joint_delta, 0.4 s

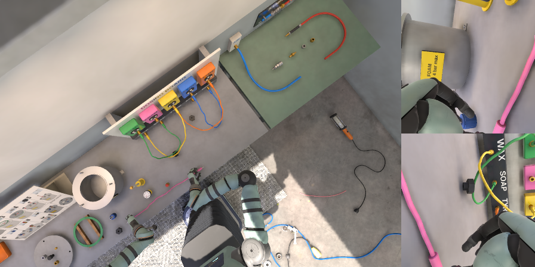R joints 64 47 -79 118 68 -134 120, 463 -202 52, 5 -56 -83, 100 2 5, 13, tips 13 21 104, 13 57 105, 5 36 63. L joints 93 58 -117 122 61 -101 125, 465 280 51, 5 55 -83, -100 2 -5, 13, tips 13 -21 105, 13 -58 105, 5 -36 62. Torso joints 244. Base. Camera 561 -317 1323, 6 -3 -100, -59 -81 -1

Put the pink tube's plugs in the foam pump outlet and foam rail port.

R493503496494479519492500t500500500i500501500m500500499 L490502497494484509497501t500500500i500500500m500500500 B500500500
